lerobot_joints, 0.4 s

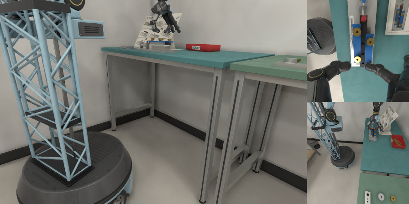R joints -7 25 -38 118 22 44 -22, 564 -224 973, 0 0 -100, 93 -38 0, 36, tips 0 -31 159, 30 124 157, 0 29 160, -30 124 158. Torso joints 481. Base. Camera -510 -825 951, 80 49 -35, 53 -85 1
{"j1.pos": -7.2, "j2.pos": 25.3, "j3.pos": -37.7, "j4.pos": 118.3, "j5.pos": 22.4, "j6.pos": 43.7, "j7.pos": -22.1, "grip.pos": 24, "thumb_x.pos": 0.0, "thumb_y.pos": -30.6, "thumb_z.pos": 158.5, "index_x.pos": 30.3, "index_y.pos": 124.3, "index_z.pos": 156.9, "middle_x.pos": 0.0, "middle_y.pos": 28.6, "middle_z.pos": 160.1, "ring_x.pos": -30.3, "ring_y.pos": 123.6, "ring_z.pos": 158.1, "t1.pos": 480.6, "forward.pos": 0.0, "left.pos": 0.0, "turn_left.pos": 0.0}

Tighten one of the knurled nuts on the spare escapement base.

{"j1.pos": -7.2, "j2.pos": 25.3, "j3.pos": -37.7, "j4.pos": 118.3, "j5.pos": 22.4, "j6.pos": 43.7, "j7.pos": -22.1, "grip.pos": 95, "thumb_x.pos": 0.0, "thumb_y.pos": -88.2, "thumb_z.pos": 177.2, "index_x.pos": 30.3, "index_y.pos": 124.0, "index_z.pos": 157.6, "middle_x.pos": 0.0, "middle_y.pos": 85.5, "middle_z.pos": 179.6, "ring_x.pos": -30.3, "ring_y.pos": 126.0, "ring_z.pos": 156.0, "t1.pos": 480.6, "forward.pos": 0.0, "left.pos": 0.0, "turn_left.pos": 0.0}
